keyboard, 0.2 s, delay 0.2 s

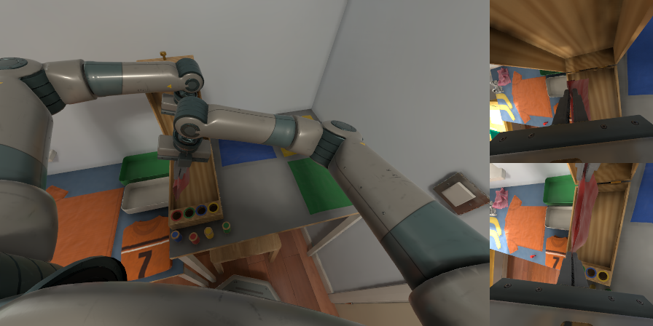R -214 494 335, -39 92 5, 90 37 21, 2. L -258 496 523, -40 92 6, 90 38 21, 8. Base. Head 10 52. Camera 675, 0 79 61, 100 0 0

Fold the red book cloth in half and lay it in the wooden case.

R> a5 f5 s1 x1 L> a5 f4 s1 j1 x1
